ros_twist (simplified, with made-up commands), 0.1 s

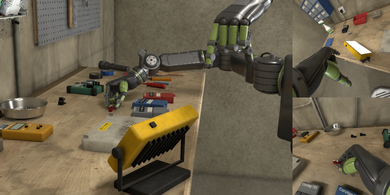R 333 -640 13, 52 50 -69, 69 -72 0, 1, tips 16 36 124, 16 58 125, 6 44 63, -10 41 57, -21 40 52. L 424 -33 264, 0 0 -100, -100 0 0, 72, tips 15 12 123, 15 -105 124, 6 -44 75, -10 -40 68, -21 -38 65. Camera 1053 546 397, -57 -78 -25, -81 58 2

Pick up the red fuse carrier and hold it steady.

right_twist: {linear: {x: 0.000, y: 0.000, z: 0.000}, angular: {x: 0.00, y: 0.00, z: 0.00}}
right_gripper: {position: 0.000}
right_thumb: {thumb_x: 0.000, thumb_y: 0.000, thumb_z: 0.000}
right_index: {index_x: 0.000, index_y: 0.000, index_z: 0.000}
right_middle: {middle_x: 0.000, middle_y: 0.000, middle_z: 0.000}
right_ring: {ring_x: 0.000, ring_y: 0.000, ring_z: 0.000}
right_little: {little_x: 0.000, little_y: 0.000, little_z: 0.000}
left_twist: {linear: {x: 0.000, y: 0.000, z: 0.000}, angular: {x: 0.00, y: 0.00, z: 0.00}}
left_gripper: {position: 0.072}
left_thumb: {thumb_x: 0.000, thumb_y: 0.000, thumb_z: 0.000}
left_index: {index_x: 0.000, index_y: 0.000, index_z: 0.000}
left_middle: {middle_x: 0.000, middle_y: 0.000, middle_z: 0.000}
left_ring: {ring_x: 0.000, ring_y: 0.000, ring_z: 0.000}
left_little: {little_x: 0.001, little_y: -0.006, little_z: -0.009}
